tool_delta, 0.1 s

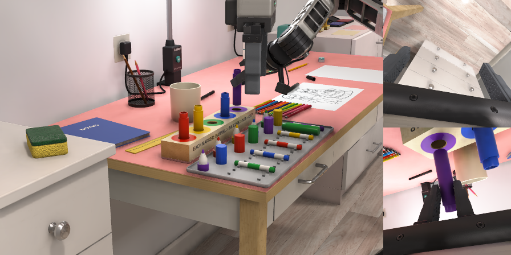R 119 340 1479, -56 57 60, -74 0 -68, 22. L 93 190 855, 0 100 0, -19 0 -98, 110. Base. Camera 1212, 0 30 95, 100 1 0

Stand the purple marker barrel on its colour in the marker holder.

R507500505500500500494 L500500500 B500500500
